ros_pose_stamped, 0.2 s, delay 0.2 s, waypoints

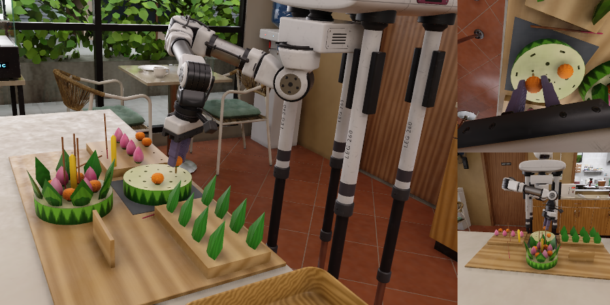R 639 55 99, 10 -18 -98, 88 47 0, 28. Base. Camera 1108 1036 517, -50 -79 -34, -85 52 6
pose: {position: {x: 0.6386, y: 0.0549, z: 0.0989}, orientation: {x: 0.510, y: 0.854, z: -0.054, w: 0.091}}
gripper: {position: 0.0280}
base: {forward: 0.0000, left: 0.0000, turn_left: 0.000}

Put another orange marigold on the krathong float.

pose: {position: {x: 0.6369, y: 0.0560, z: 0.0929}, orientation: {x: 0.505, y: 0.857, z: -0.052, w: 0.085}}
gripper: {position: 0.0002}
base: {forward: -0.0002, left: -0.0002, turn_left: 0.000}
